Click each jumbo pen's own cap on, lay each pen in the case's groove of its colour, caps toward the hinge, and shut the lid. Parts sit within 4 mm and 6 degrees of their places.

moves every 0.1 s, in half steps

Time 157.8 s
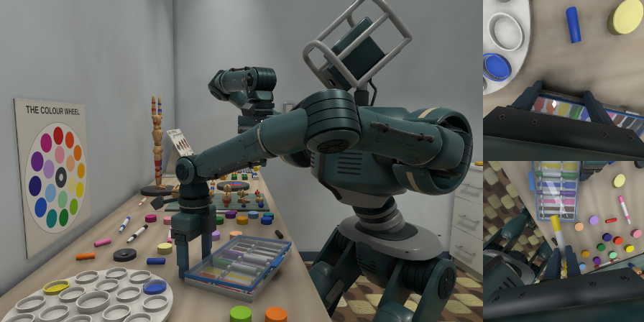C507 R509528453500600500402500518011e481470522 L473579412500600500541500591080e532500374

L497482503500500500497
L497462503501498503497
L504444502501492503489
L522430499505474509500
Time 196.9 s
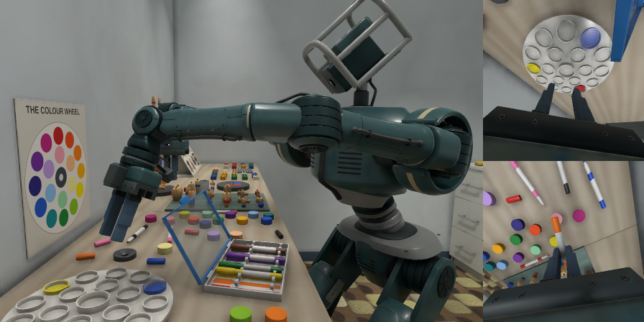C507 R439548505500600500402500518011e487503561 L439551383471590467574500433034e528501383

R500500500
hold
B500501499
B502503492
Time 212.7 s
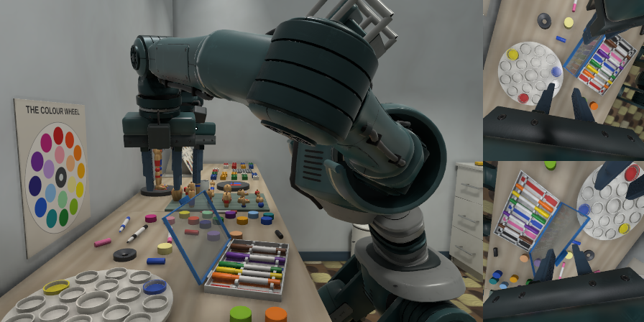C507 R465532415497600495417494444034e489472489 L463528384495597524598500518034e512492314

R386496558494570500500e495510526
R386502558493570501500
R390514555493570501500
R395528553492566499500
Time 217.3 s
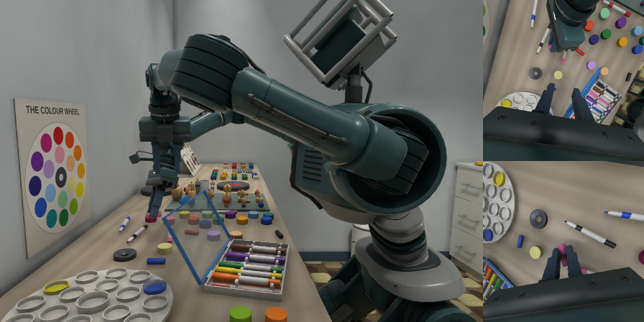C507 R438565459481591462444522580013e496490532 L453531438496597523598500518034e486485358

R613488541480524485500e582524598 L483576586
R611488540482524486500e589538592 L483594575
R611490540482524486500e599546585 L485602572
R607492539483522484500e605544575 L485604565
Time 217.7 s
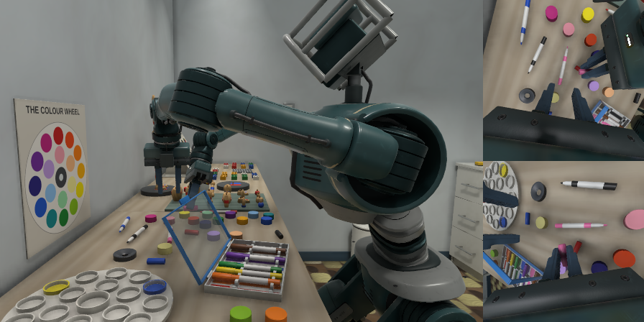C507 R462562468482586453462538584013e515497552 L449549456496597524598500518034e482493374

R600492536483520484500e606554562 L488596560
R575494527486514487500e588552544 L489576545
R550498521492510492500 L491550531
R524498510497504497500 L495524513
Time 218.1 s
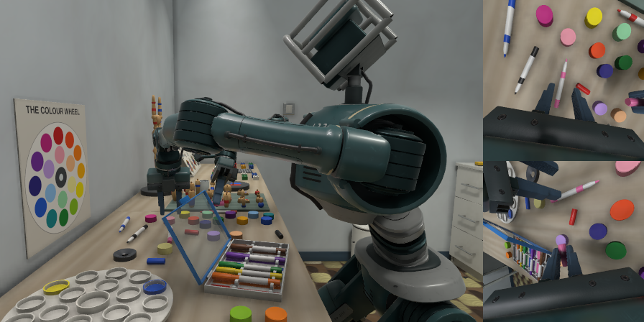C507 R478561474483583446475549583013e534507562 L447565466496597524598500518034e480503385

hold
hold
hold
L500500500
hold
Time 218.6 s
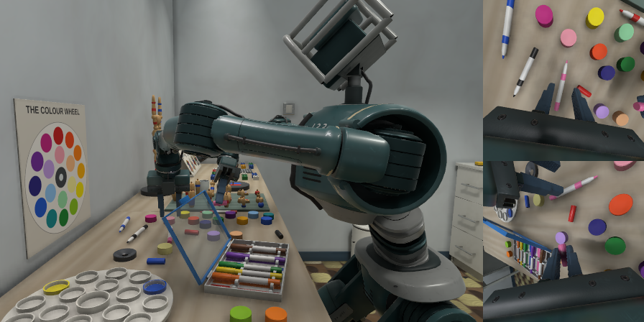C507 R479561474483582446476550583013e535507563 L447566466496597524598500518034e480504386

L500506500
L499516497
L499530497
L500544496
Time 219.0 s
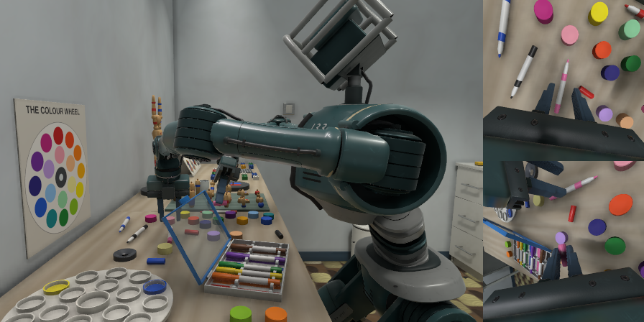C507 R479561474483582446476550583013e535507563 L447569466496597524598500518034e480505386

L500550496
L500546496
L499532497
L500520500
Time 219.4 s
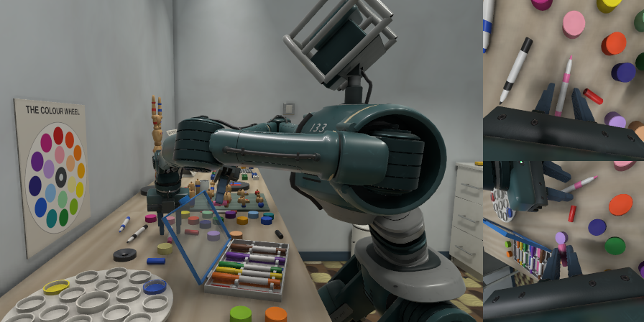C507 R479561474483582446476550583013e535507563 L446579465496597524598500518034e480510386

L500510500
hold
hold
L500500500500500500466
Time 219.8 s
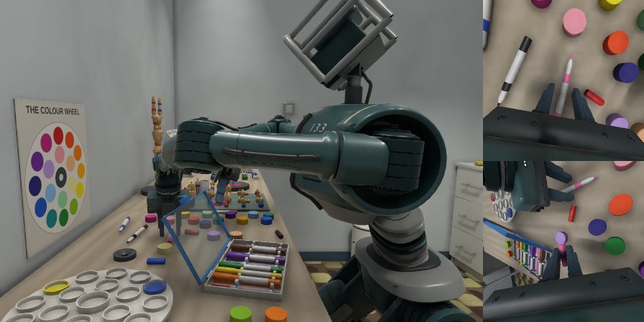C507 R479561474483582446476550583013e535507563 L446580465496597524598500518034e480511386

hold
hold
hold
hold
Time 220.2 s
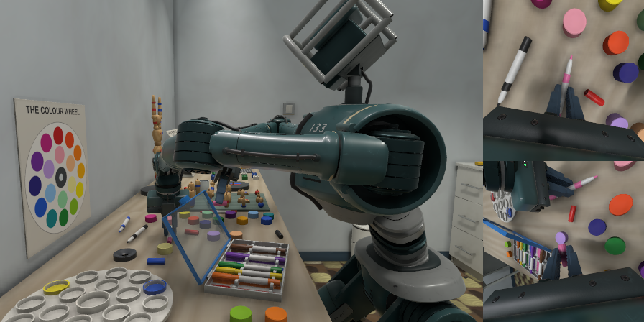C507 R479561474483582446476550583013e535507563 L446580465496597524598500518011e480511386

hold
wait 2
L500486500
L500470500
L501442498501498498500
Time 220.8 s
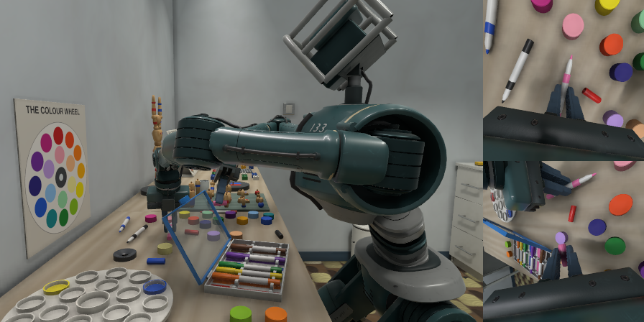C507 R479561474483582446476550583013e535507563 L447577465496597524598500518011e480509385

L504418495503494497500
L512398488506488496500
L520388483509482495500
L523378477512478492500
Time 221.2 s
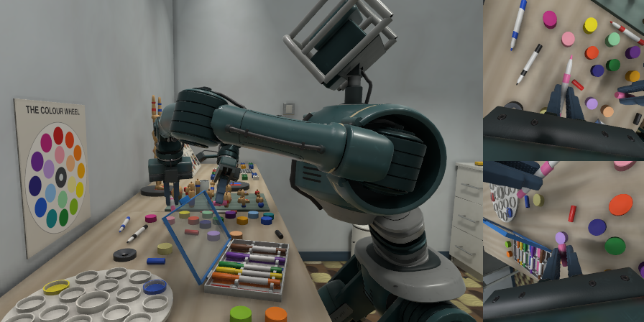C507 R479561474483582446476550583013e535507563 L449557463496596528597497526011e480499379

R498498499500502500500 L526378474513474490500
R491488492500508500500 L530382471514472488500e519440445
R477472482498516499500 L536392467515468485500e521446439
R459450468496526498500 L545420456520458478500
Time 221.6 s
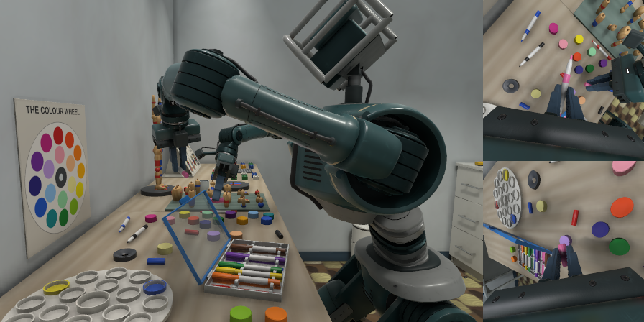C507 R476557472479582447483551584013e533505562 L457529456497592539586483547011e484486367

R440430457496538500500 L556446444527448472500
R429418448493546501500 L570474432531440463500
R426412443488548502500 L576492428534436456500
R426412443484546502500 L567506439531442457500
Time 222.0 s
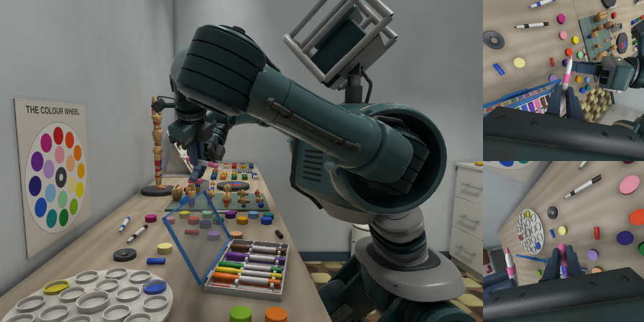C507 R461539460462579451510556582013e520493554 L471525442499581559551450570011e492485341

R432420445483544504500 L551512456525454461500
R445442451486536503500e462446451 L527518483516472472500
R460468455488526502500 L507520503508486486500
R478492469493514501500 L495516511502494494500
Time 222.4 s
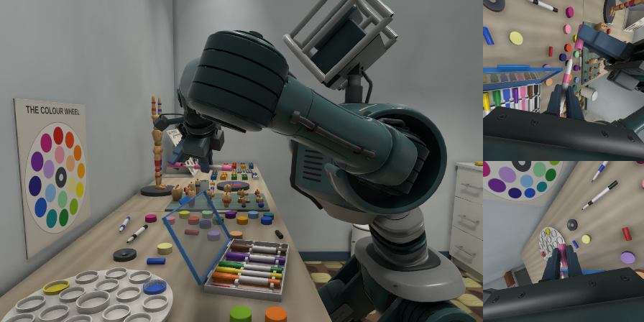C507 R451528451451574454526563573013e511483544 L476528439500574567528436571011e497490330

R493504482 L494510508
R499506493
hold
R500502500
hold
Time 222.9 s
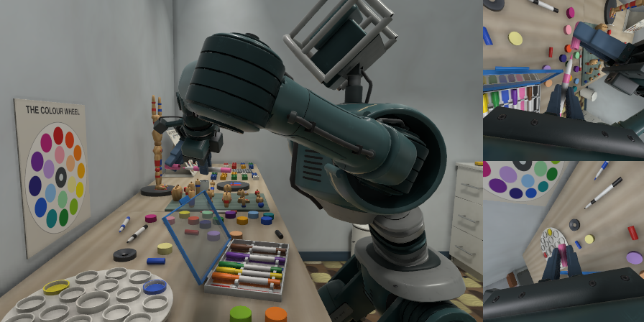C507 R450529448450573454527564572013e509482542 L476529440500574567527436572011e496490331

hold
R500502500 L499500502
R501504498
R505504498 L495500502
R508502497 L492500503
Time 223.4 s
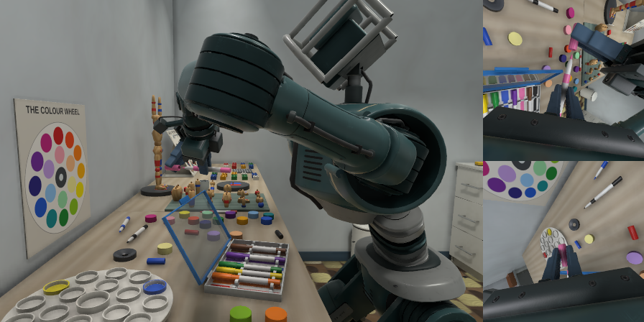C507 R451530448450573454527564572013e509482542 L475529440500574567527436572011e496490331

R512500497 L490500504
R515498495 L487500505
R516500494 L484500506
R516500494 L482500506
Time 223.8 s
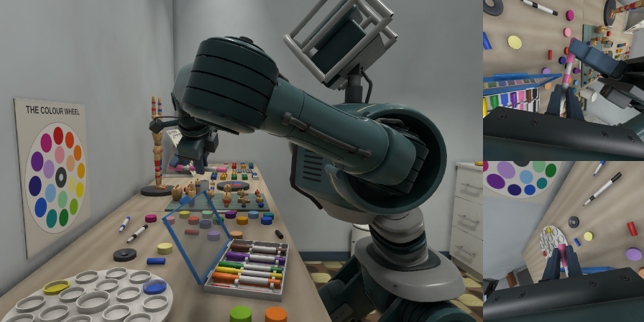C507 R453530447450573454527564572013e509482542 L473529441500574567527436571011e495491333

R516500494 L484500506
R513500495 L486498507e497496507
R513500495 L487498505e497496507
R517500492 L482498506e497496507
